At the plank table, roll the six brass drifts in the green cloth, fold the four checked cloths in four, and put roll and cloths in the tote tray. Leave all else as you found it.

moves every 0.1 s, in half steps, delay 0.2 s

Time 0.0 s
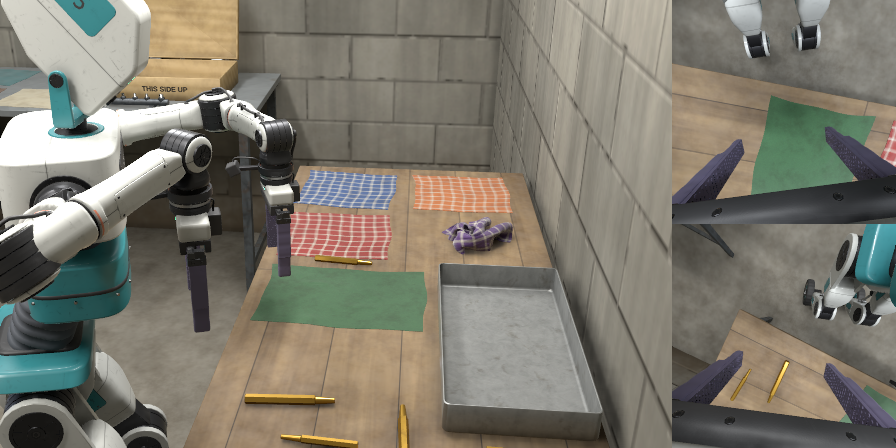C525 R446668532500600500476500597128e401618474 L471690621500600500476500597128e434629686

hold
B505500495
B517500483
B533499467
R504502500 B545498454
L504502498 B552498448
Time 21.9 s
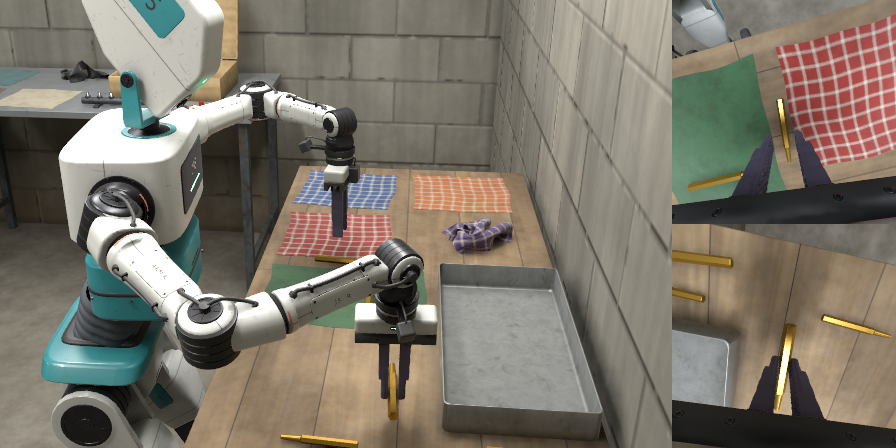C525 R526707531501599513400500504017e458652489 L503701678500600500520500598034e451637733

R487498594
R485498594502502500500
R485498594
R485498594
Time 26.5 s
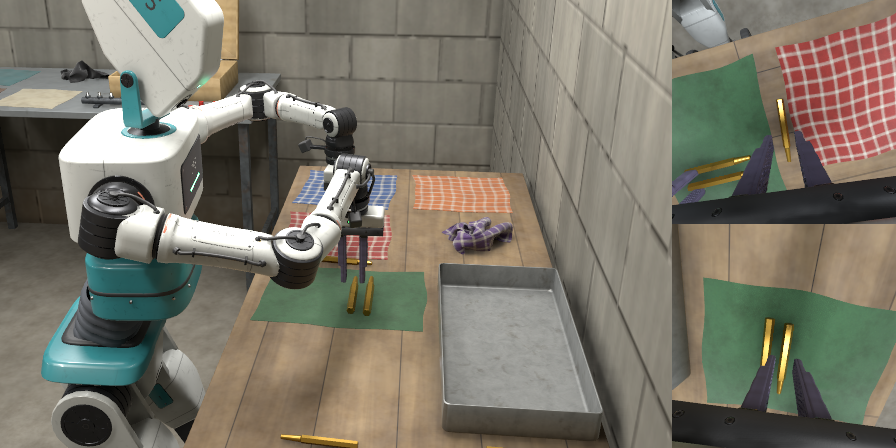C525 R510706631502599514401500510028e484655553 L503701679500600500520500598034e451637733

R522484409504526498500e492502412
R522494409504528498500e486502411
R521494407506528497500
R521494407506526497500
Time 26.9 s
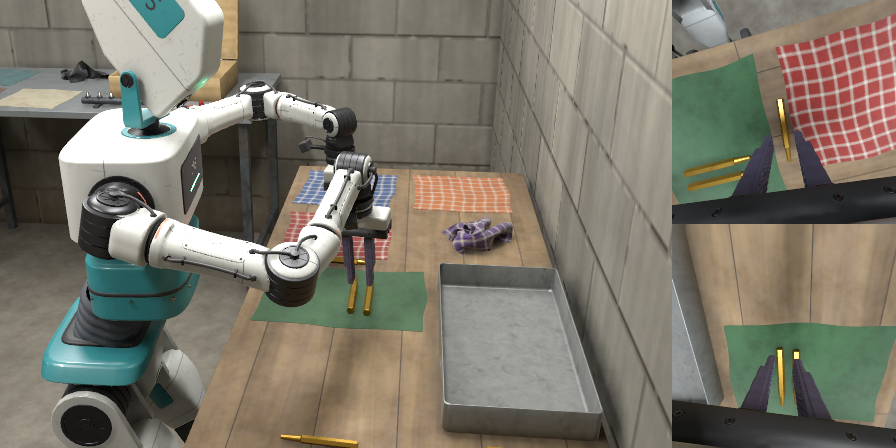C525 R515699612507598517404502529028e484654536 L503701679500600500520500598034e451637733

R523494407504526498500
R523492407504526498500
R521492407504526498500
R523494405504528498500
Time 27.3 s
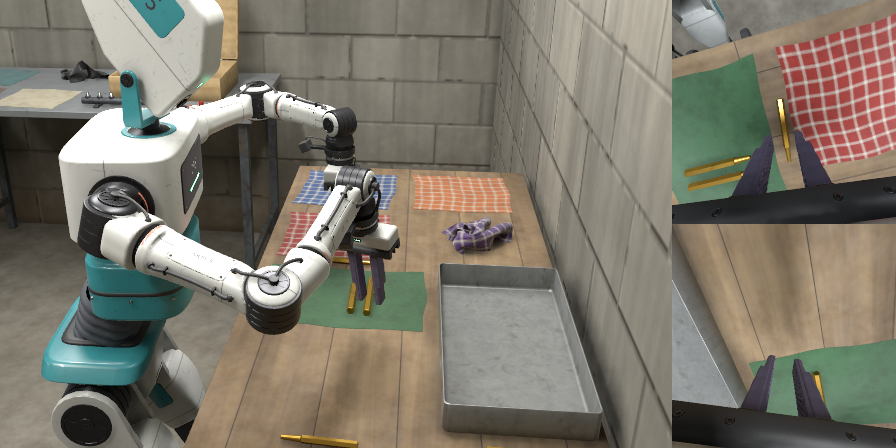C525 R520698591514597519413503548028e478655517 L503701679500600500520500598034e451637733

R523494405506528497500
R523494405506528497500
R523492407504528498500
R521492407504528498500
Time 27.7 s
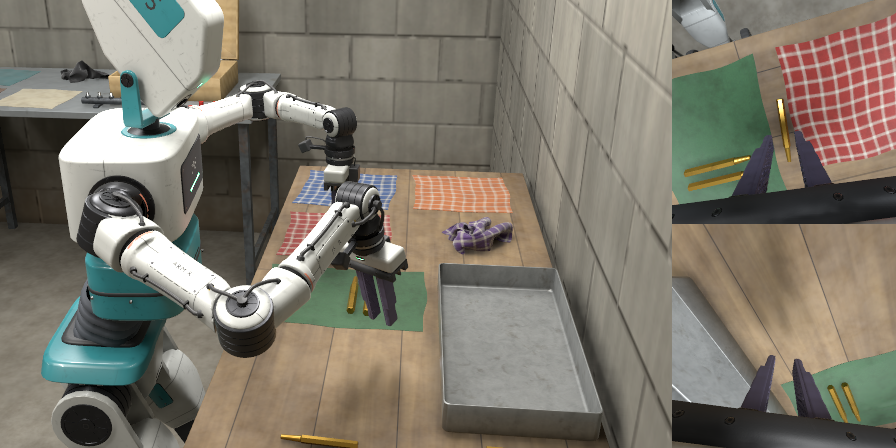C525 R524696570520596520425502566028e469655502 L503701679500600500520500598034e451637733

R523492407506526497500e456486453
R525494406506526497500
R529496406504528496500
R536502409503530494500
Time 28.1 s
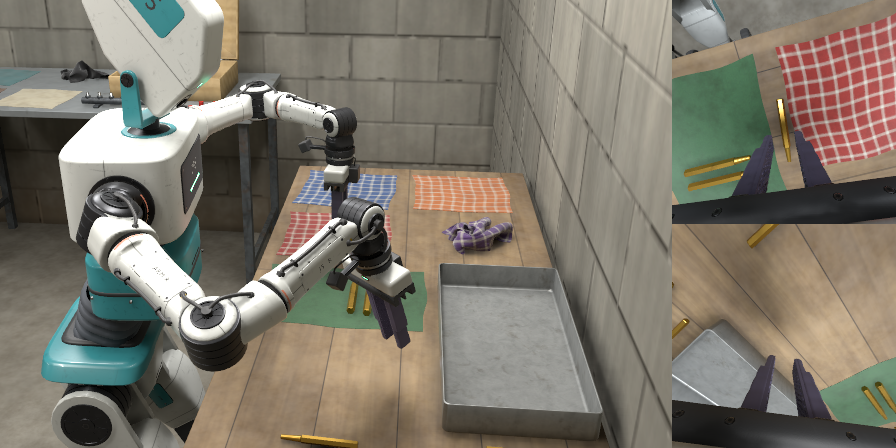C525 R529694549526595519440500580028e459654490 L503701678500600500520500598034e451637733

R542508413503530492500
R550512414501528492500
R555516415501528492500
R557516419501528490500
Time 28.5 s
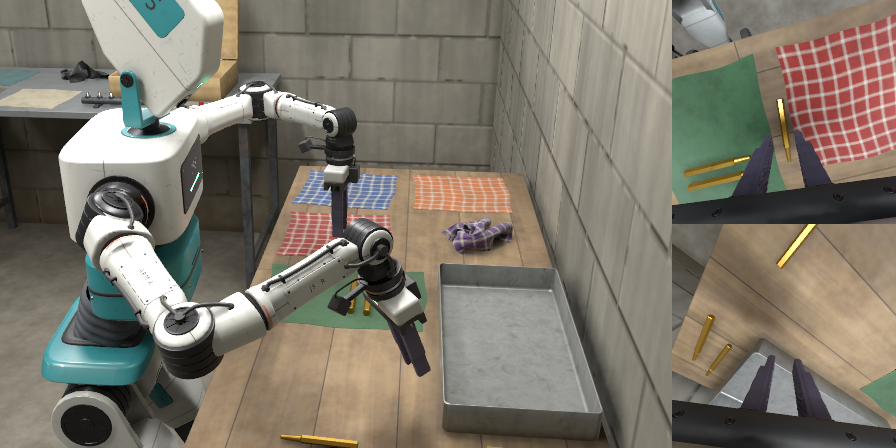C525 R536695531533593516457500590028e452653484 L503701679500600500520500598034e451637733

R555516419501530490500
R555516417503530490500
R557516419503528490500
R556520425501528490500
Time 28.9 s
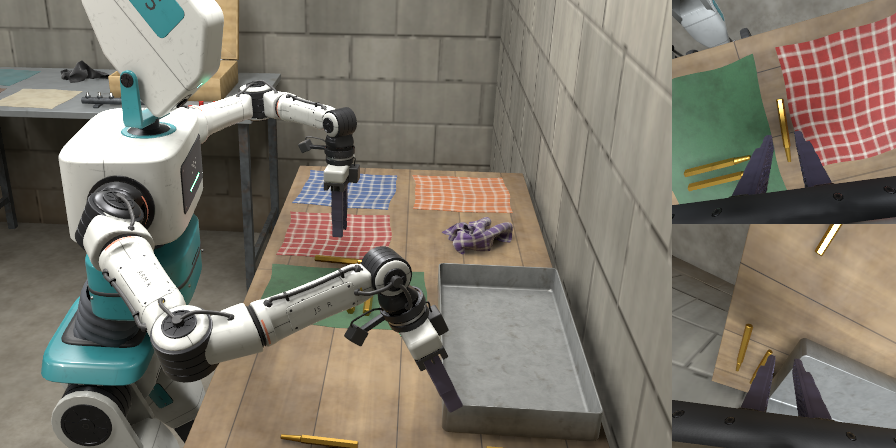C525 R550699510543590508481501598028e451654484 L503701679500600500520500598034e451637733

R551526434501526490500e513504511
R541536457499516494500
R530542478
R521540493
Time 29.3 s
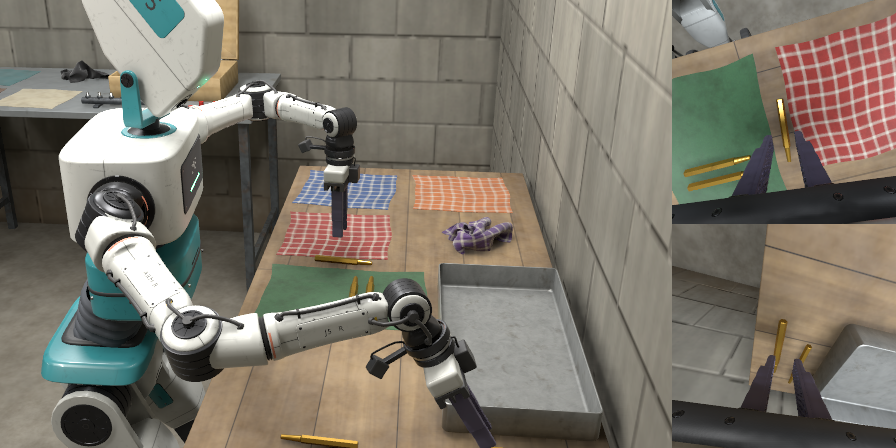C525 R561704494549587500500500600028e453655486 L503701679500600500520500598034e451637733

R514532496500500498500
R508518501
hold
hold
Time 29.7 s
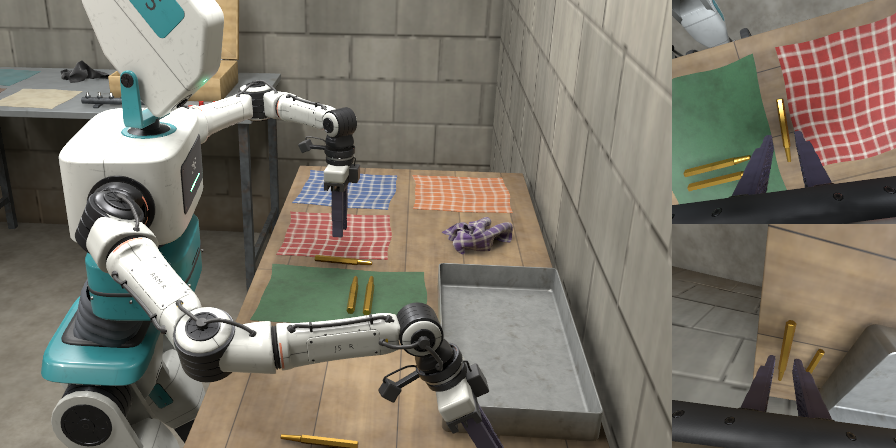C525 R565712493550587500501500600028e457658490 L503701679500600500520500598034e451637733

hold
hold
R506516499
R514530498
R516532500
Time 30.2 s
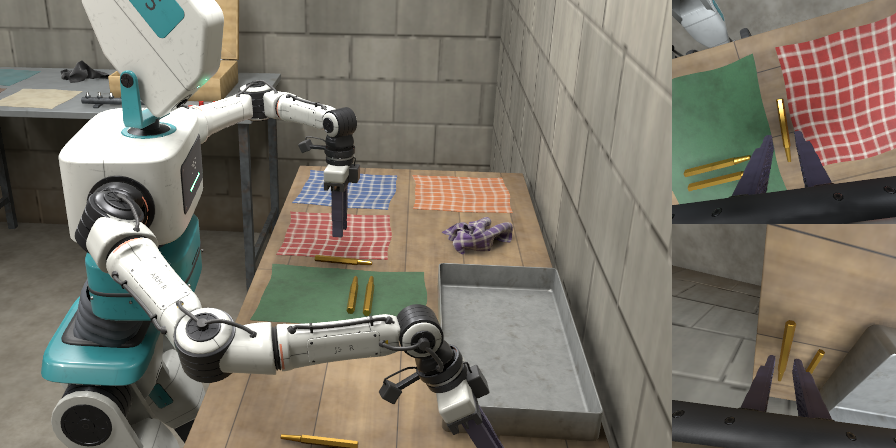C525 R566712493550587500501500600028e457658490 L503701678500600500520500598034e451637733

R512524501
R506514501
hold
R500500500
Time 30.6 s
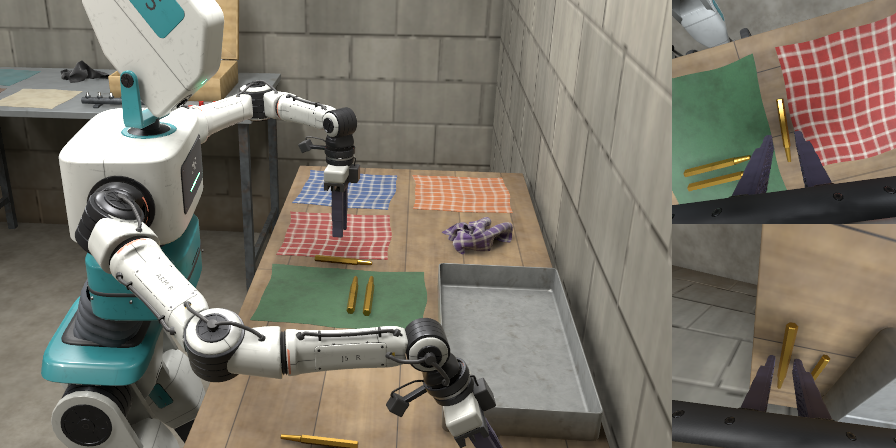C525 R568718493550587500501500600028e460660493 L503701678500600500520500598034e451637733

hold
R500498500500502500472
hold
R500500500
hold
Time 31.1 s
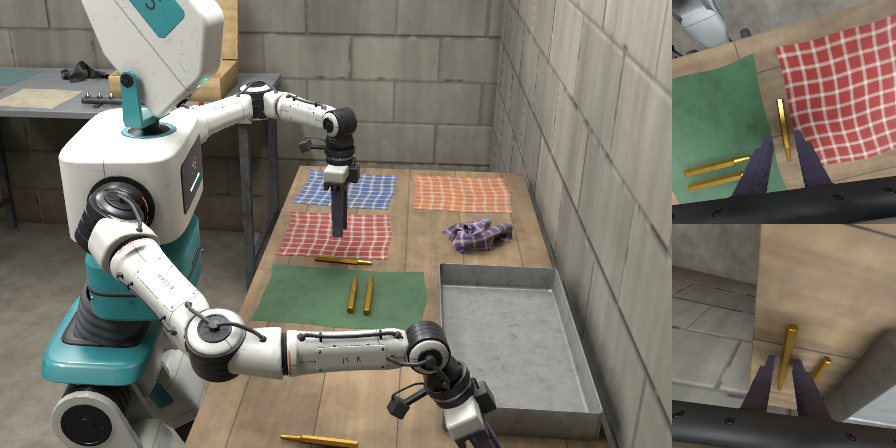C525 R569719493550587499502500600028e460660493 L503701678500600500520500598034e451637733

hold
hold
hold
hold
